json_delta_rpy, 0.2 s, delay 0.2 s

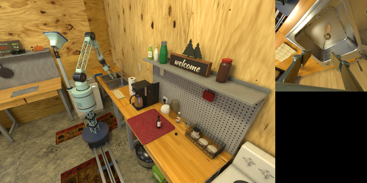R 635 -193 1100, 4 -50 -87, 100 5 2, 90. Base. Camera -1290 -1348 2033, 81 29 -51, 30 -95 -6

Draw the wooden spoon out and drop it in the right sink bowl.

{}
